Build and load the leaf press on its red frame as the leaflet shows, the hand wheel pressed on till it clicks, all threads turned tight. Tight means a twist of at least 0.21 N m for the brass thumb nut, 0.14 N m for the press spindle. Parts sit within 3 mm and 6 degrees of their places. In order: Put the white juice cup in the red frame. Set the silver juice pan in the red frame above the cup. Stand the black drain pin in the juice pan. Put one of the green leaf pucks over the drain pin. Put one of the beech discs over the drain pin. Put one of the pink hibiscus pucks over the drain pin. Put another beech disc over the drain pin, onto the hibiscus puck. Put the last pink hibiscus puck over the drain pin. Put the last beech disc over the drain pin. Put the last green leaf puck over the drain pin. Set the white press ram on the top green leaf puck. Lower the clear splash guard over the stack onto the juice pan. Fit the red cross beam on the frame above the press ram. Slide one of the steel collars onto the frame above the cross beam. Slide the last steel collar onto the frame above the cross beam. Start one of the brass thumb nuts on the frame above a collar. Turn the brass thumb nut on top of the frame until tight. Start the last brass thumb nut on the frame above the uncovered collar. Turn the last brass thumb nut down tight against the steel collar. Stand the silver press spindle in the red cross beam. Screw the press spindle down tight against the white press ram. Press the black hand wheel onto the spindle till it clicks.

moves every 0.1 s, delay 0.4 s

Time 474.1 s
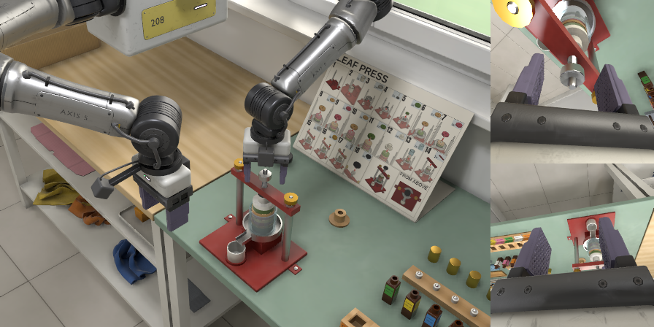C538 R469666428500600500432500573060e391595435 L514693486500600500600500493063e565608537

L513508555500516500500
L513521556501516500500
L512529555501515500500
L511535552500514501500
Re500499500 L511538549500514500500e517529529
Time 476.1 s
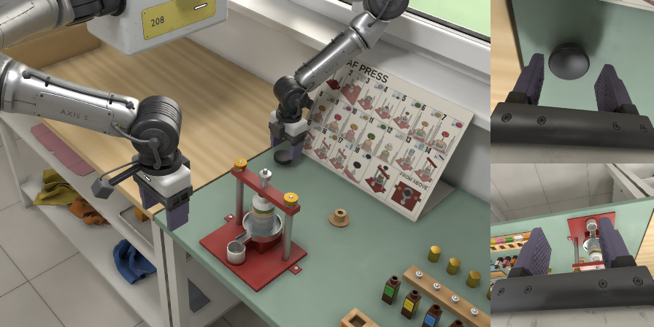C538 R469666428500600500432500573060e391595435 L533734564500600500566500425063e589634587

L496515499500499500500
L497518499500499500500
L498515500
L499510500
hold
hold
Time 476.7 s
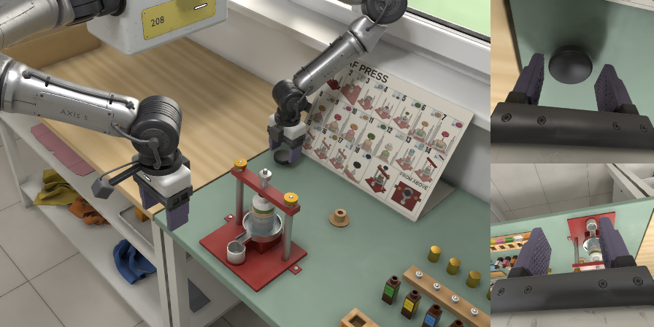C538 R469666428500600500432500573060e391595435 L532738563500600500568500426063e588637586

hold
L500500500500500500460
L500500500500500500460
L500500500500500500460
hold
L500500500500500500460
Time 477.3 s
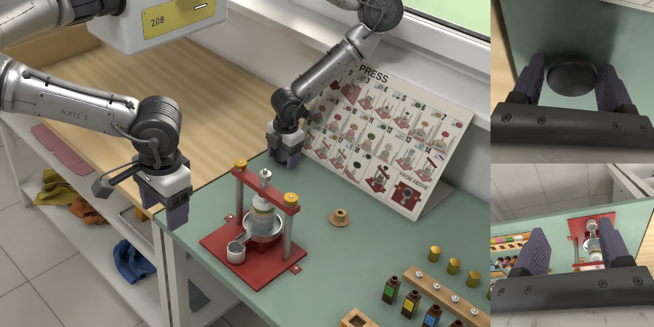C538 R469666428500600500432500573060e391595435 L531742563500600500568500427063e587640585

L500500500500500500490
L500496498500500500490
L499490495500499500490
L498479488500498500500
L496468478500497500500
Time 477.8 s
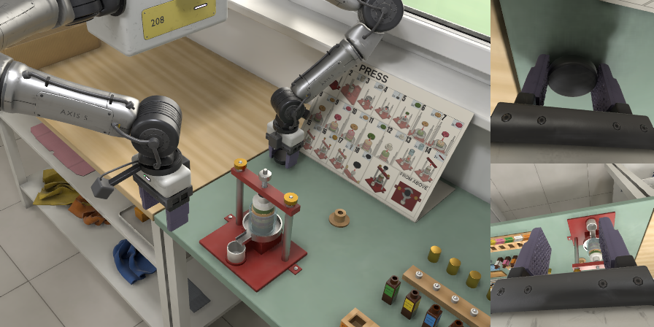C538 R469666428500600500432500573060e391595435 L531743563500600500568500427052e587640585

L494460469500496500500
L492457463500496500500e501473477
L491455460500495500500e498472474
L491454459501495500500e496471473
L491454459500495500500e494469473
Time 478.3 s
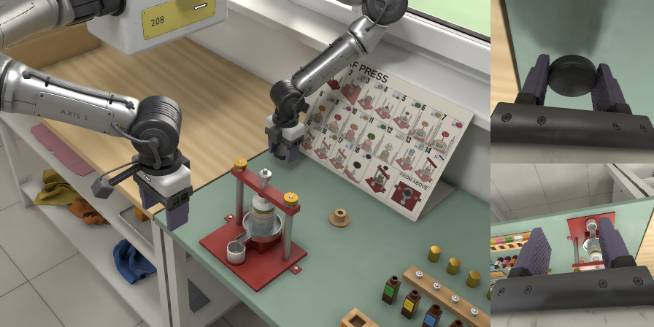C538 R469666428500600500432500573060e391595435 L530732557500600500570500429052e588635582

L491455459500495500500
L491455459500495500500
L492455458500494500500
L491457456500494500500
L491460455500494500500
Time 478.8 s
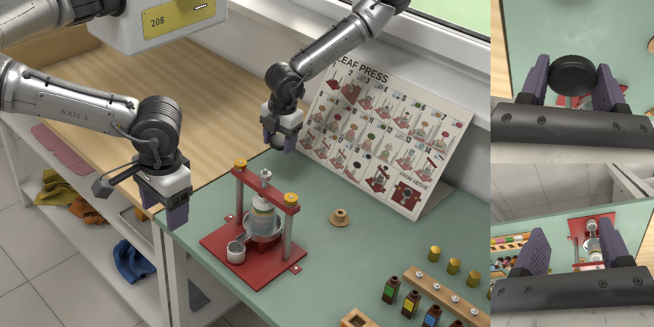C538 R469666428500600500432500573060e391595435 L525708535500600500577500436052e587619569

L490465451500494500500
L489472448500494500500
L488484447499494500500
L489497449499493500500
L491507459499494500500
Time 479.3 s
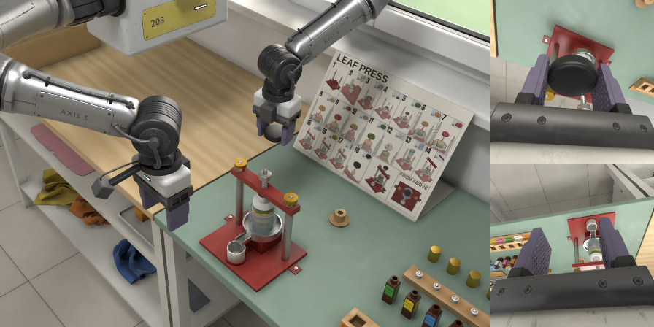C538 R469666428500600500432500573060e391595435 L520685512500600501583501444052e580603556

L495512473e484508482
L498511487500498500500e491506490
L500505496500499500500
L501501499
hold
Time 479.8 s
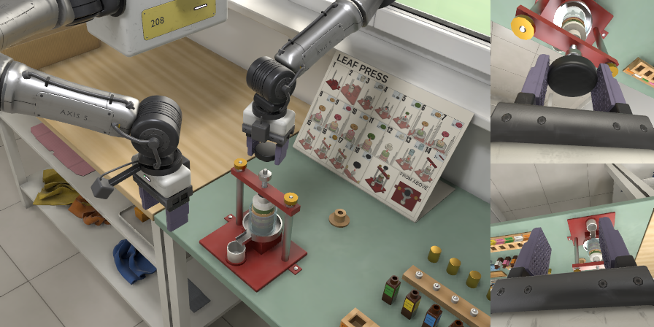C538 R469666428500600500432500573060e391595435 L514681487500600501589501454052e569603541

hold
L500502500
L500505500
L500508500
L500510501
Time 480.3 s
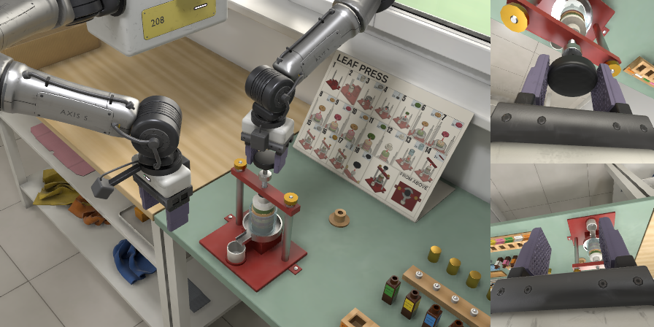C538 R469666428500600500432500573060e391595435 L514683485500600501589501455052e567604538

L500511501
L500511500499500500500
L500511500
L500513500
L500515500
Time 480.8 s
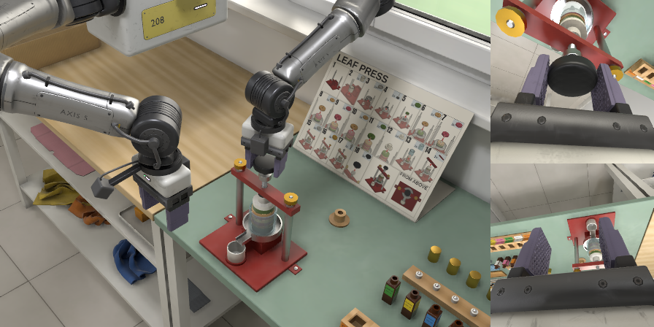C538 R469666428500600500432500573060e391595435 L514687485500600501589501455052e567606538

L501516500
hold
hold
L501514500
L501512500
L501508500
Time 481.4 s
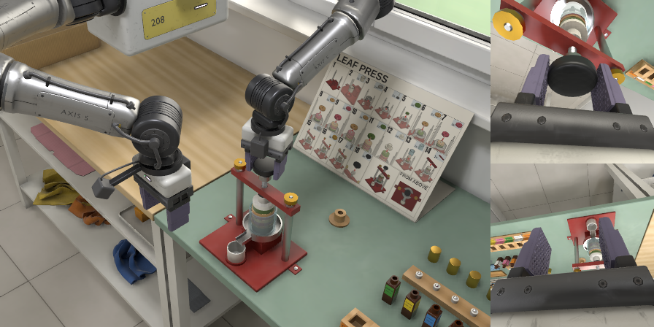C538 R469666428500600500432500573060e391595435 L514688485499600500589501455052e567608538

L500504500
L501501500
L501500499
L501499499
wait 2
L501499499500500500523
hold
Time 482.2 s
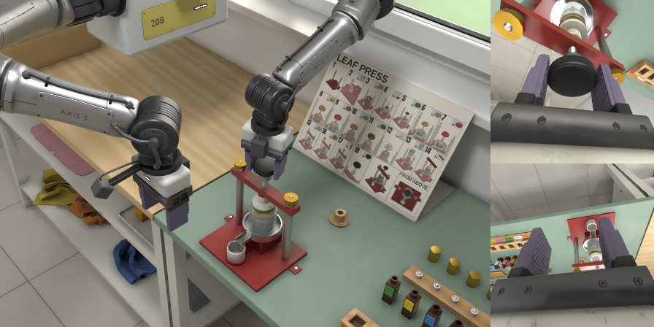C538 R469666428500600500432500573060e391595435 L514688485499600500589501455052e567608538

hold
hold
L500500500
hold
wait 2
L500496501
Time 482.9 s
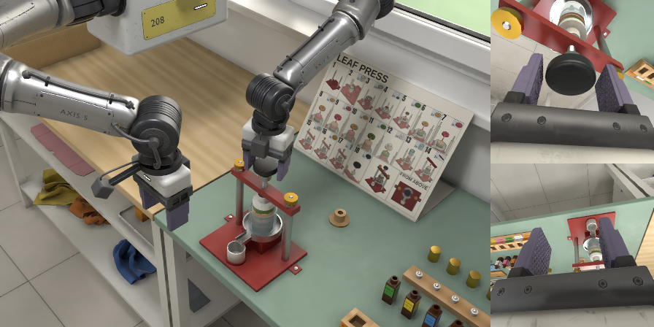C538 R469666428500600500432500573060e391595435 L514688485499600500589500455070e567608538

L501491503
L503482509e506485507
L506472519e512476515
L509466529e517472523
L511466536
L510471534
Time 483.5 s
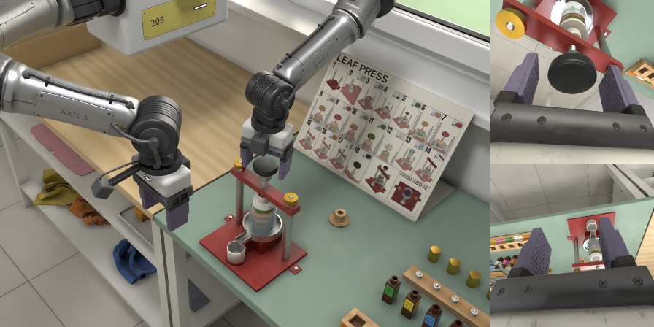C538 R469666428500600500432500573060e391595435 L514686486499600500589501455075e568607539

L508479526
L505487516
hold
L500499501
hold
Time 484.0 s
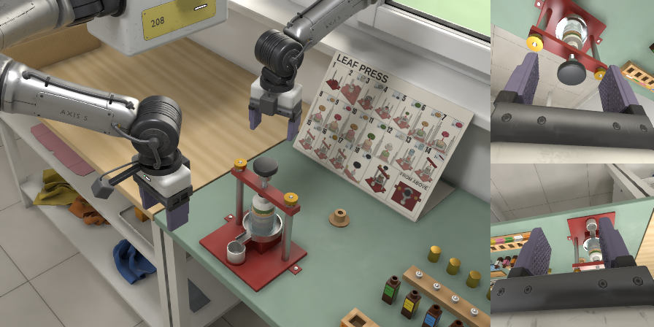C538 R469666428500600500432500573060e391595435 L519670500499600499589500455075e576594551

hold
hold
hold
hold
hold
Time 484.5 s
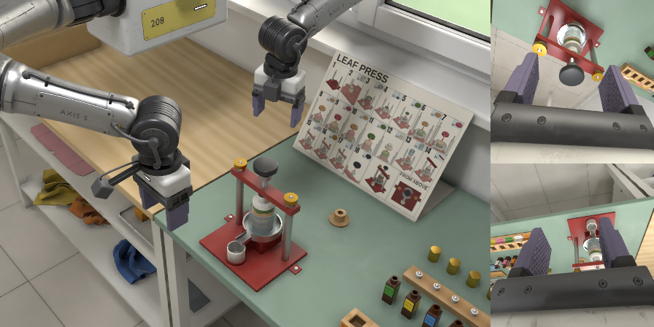C538 R469666428500600500432500573060e391595435 L520667504499600500589501455075e578592555

hold
hold
hold
hold
hold
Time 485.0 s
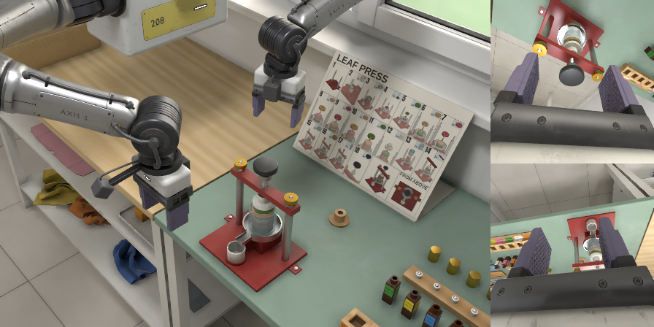C538 R469666428500600500432500573060e391595435 L520667504499600500589501455075e578592555

hold
hold
hold
hold
hold
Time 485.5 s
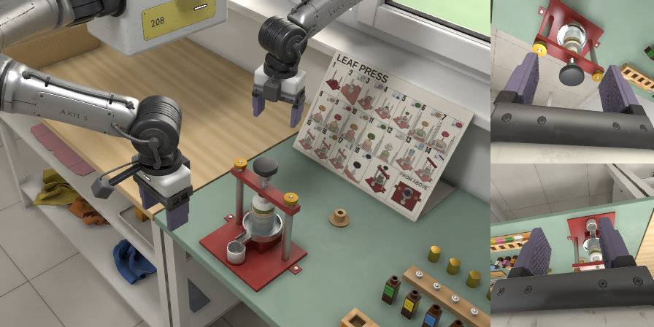C538 R469666428500600500432500573060e391595435 L520667504499600500589501455075e578592555

done
